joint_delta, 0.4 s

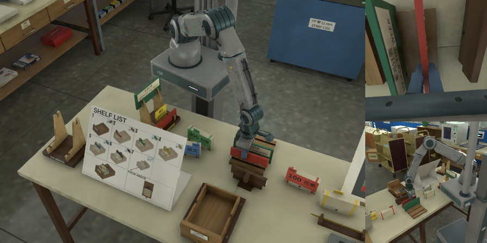R joints -58 54 10 99 -18 29 -22, 280 476 826, 0 0 -100, 98 20 0, 8. Torso joints 597. Base. Camera 1182 871 1930, -57 -45 -69, -61 79 -2

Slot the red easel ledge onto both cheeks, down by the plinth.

R537370523543539585453492 B500500500
